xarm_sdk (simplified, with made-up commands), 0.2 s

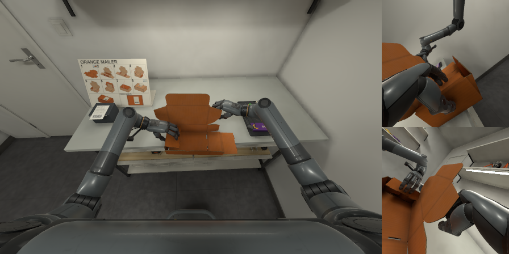R 596 -131 946, 24 57 -79, 30 73 62, 14, tips 17 31 124, 25 62 125, 6 62 125, -14 62 121. L 489 108 883, 0 -39 -92, 1 92 -39, 54, tips 18 -14 124, 27 -83 124, 6 -85 124, -16 -80 121. Base. Head 0 52. Camera 124 -1 1444, 62 0 -79, 0 -100 0
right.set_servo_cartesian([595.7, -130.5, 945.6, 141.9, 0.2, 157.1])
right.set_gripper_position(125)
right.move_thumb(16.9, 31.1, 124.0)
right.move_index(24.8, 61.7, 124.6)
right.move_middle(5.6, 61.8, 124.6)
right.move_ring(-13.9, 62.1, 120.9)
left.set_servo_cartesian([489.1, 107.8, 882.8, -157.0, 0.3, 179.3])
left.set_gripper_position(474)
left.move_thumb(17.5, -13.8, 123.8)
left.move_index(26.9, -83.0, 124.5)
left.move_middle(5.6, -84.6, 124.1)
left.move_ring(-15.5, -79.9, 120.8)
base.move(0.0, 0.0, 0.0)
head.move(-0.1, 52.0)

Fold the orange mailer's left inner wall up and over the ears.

right.set_servo_cartesian([596.7, -130.3, 944.9, 141.9, 0.2, 157.1])
right.set_gripper_position(123)
right.move_thumb(16.8, 31.2, 124.0)
right.move_index(24.9, 61.6, 124.6)
right.move_middle(5.6, 61.7, 124.6)
right.move_ring(-14.4, 62.0, 121.0)
left.set_servo_cartesian([489.1, 109.3, 873.8, -160.7, -0.3, 179.3])
left.set_gripper_position(337)
left.move_thumb(17.0, -15.5, 123.7)
left.move_index(26.9, -78.8, 124.5)
left.move_middle(5.6, -81.5, 124.3)
left.move_ring(-15.6, -79.3, 120.8)
